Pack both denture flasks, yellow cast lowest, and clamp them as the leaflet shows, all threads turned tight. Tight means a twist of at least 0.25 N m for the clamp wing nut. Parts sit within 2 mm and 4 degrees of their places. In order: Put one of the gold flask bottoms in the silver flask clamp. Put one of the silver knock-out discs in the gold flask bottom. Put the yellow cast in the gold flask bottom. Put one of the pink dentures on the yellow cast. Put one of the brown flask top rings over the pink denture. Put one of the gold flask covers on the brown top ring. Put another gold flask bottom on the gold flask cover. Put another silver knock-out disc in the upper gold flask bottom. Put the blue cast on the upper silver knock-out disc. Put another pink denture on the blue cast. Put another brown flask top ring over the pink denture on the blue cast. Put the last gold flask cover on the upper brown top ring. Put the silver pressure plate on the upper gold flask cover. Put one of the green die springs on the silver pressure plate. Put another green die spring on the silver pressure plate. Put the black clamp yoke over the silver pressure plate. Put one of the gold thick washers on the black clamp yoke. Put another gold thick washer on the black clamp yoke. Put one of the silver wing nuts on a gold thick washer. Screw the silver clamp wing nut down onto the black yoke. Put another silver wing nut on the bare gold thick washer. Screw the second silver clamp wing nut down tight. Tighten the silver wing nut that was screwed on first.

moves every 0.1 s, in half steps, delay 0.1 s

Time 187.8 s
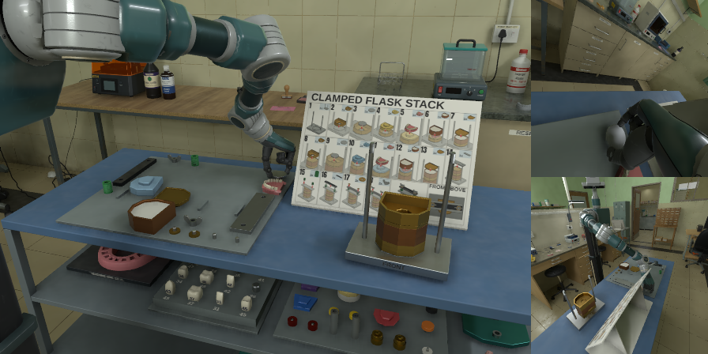C525 R506631546499600501589501545025t515519624i515574625m506545563r490542556l478542551e495533467

R495474497
R486458502
R475446506499500497500
R469422510e504452506
R468402507
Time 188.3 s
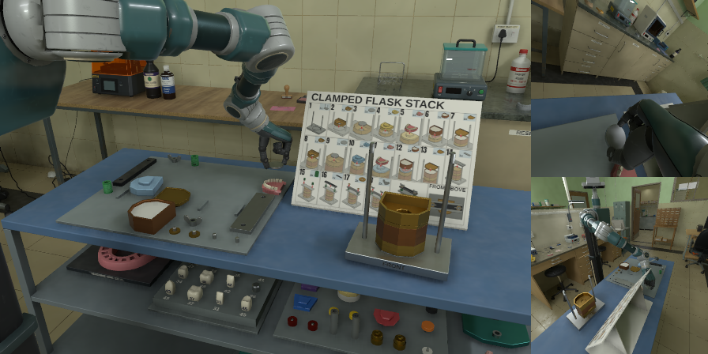C525 R503622547500600501589500545025t515519624i515574625m506545563r490542556l478542551e497529467

R478386505
R489382499
R498378499
R498380499e514436484
R496380498e509434486
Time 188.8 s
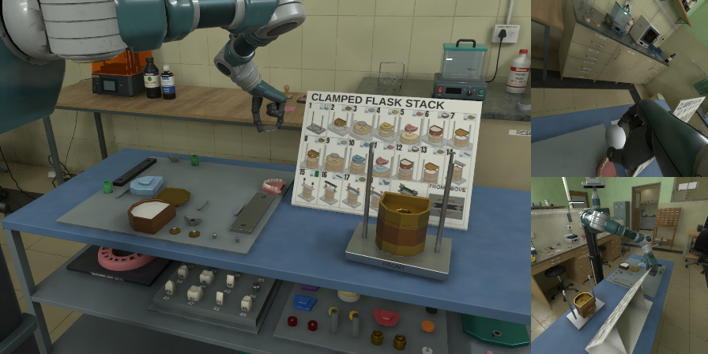C525 R500594548500600501589499545025t515519624i515574625m506545563r490542556l478542551e501514464

R496378498e507440486
R496378498e506444483
R502382496e504448482
R519392483497500501500e512454470
R540406466e524462454
